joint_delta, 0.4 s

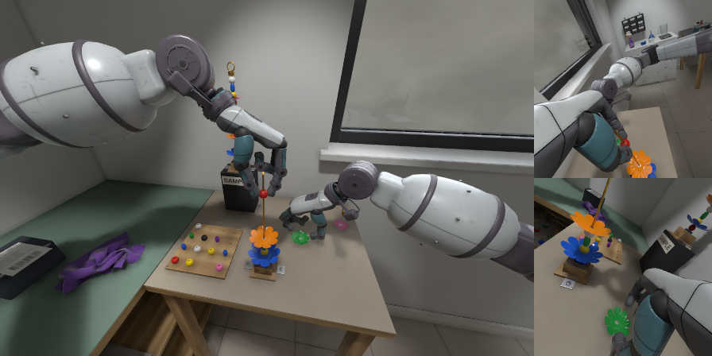R joints 106 44 -72 110 85 -62 -12, 691 -25 826, 1 0 -100, 28 96 0, 34, tips 24 21 139, 23 96 140, 9 55 93. L joints 136 55 -79 120 116 -67 2, 571 76 1064, -20 -7 -98, -37 93 1, 3, tips 22 -41 153, 24 -73 154, 9 -55 78. Torso joints 295. Base. Head 10 30. Camera 263 15 1270, 85 15 -50, 17 -99 0

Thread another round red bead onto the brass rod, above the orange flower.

R500500500500500500500501t500500500i500500500m500500500 L447512482519465537486497t501489497i502511496m500500501 B500500500
